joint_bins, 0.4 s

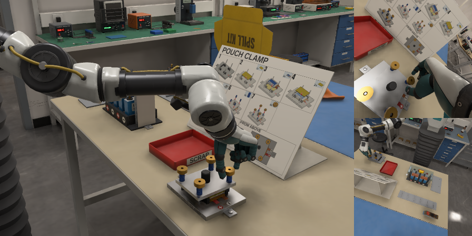R joints 45 39 38 53 -63 -48, 545 -567 75, 0 0 -100, 98 21 0, 24, tips 15 20 124, 15 74 125, 6 44 74, -10 40 66, -22 39 60. Torso joints 415. Base. Camera 48 -1098 514, 50 77 -40, 83 -55 -1

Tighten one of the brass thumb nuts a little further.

124 129 134 129 127 131 63 128 128 128 128 128 128 128 128 128 128 128 128 128 128 128 128 128 128 128
